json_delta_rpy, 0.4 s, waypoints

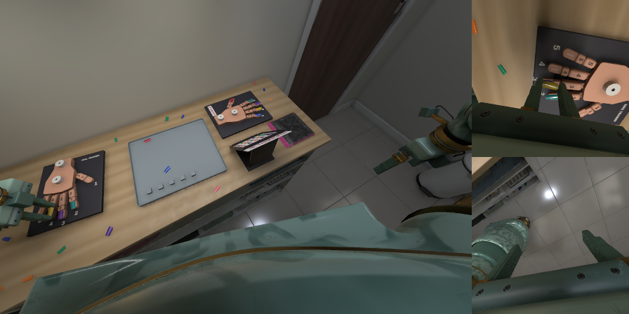R 236 -523 132, 0 0 -100, 0 -100 0, 110. L 338 520 61, 0 0 -100, 100 8 0, 28. Base. Camera 133 -14 548, 48 -10 -87, -21 -98 0

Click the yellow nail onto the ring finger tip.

{"right": {"position": {"x": 0.3, "y": -0.3, "z": 0.3}}, "left": {"position": {"x": -1.7, "y": 16.0, "z": -5.6}, "rotation": {"roll": 0.3, "pitch": 0.0, "yaw": -0.3}, "grip": 0.23}, "base": {"forward": 0.3, "left": -0.3, "turn_left": 0.0}}
